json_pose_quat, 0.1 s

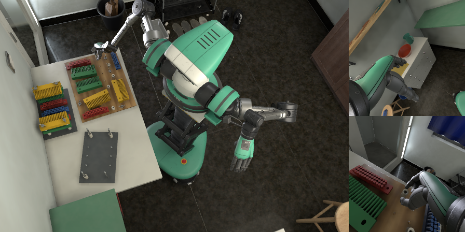R 81 -694 49, 32 -13 -94, -37 -93 0, 17, tips 15 24 124, 15 70 126, 6 43 74, -10 40 66, -21 39 59. L 198 401 482, 1 0 -100, -87 -50 -1, 96, tips 15 12 123, 21 -106 124, 4 -106 125, -13 -107 122, -28 -104 102. Base. Camera 727 388 1766, -35 -22 -91, -65 75 7
{"right": {"position": [0.081, -0.694, 0.049], "rotation": [0.033, 0.968, -0.183, 0.169], "gripper": 0.017, "thumb": [0.015, 0.024, 0.124], "index": [0.015, 0.070, 0.126], "middle": [0.006, 0.043, 0.074], "ring": [-0.010, 0.040, 0.066], "little": [-0.021, 0.039, 0.059]}, "left": {"position": [0.198, 0.401, 0.482], "rotation": [0.001, -0.865, 0.502, -0.004], "gripper": 0.096, "thumb": [0.015, 0.012, 0.123], "index": [0.021, -0.106, 0.124], "middle": [0.004, -0.106, 0.125], "ring": [-0.013, -0.107, 0.122], "little": [-0.028, -0.104, 0.102]}, "base": [0.000, 0.000, 0.000]}

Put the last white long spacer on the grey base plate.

{"right": {"gripper": 0.014, "thumb": [0.015, 0.027, 0.124], "index": [0.015, 0.066, 0.126], "ring": [-0.010, 0.040, 0.065]}}
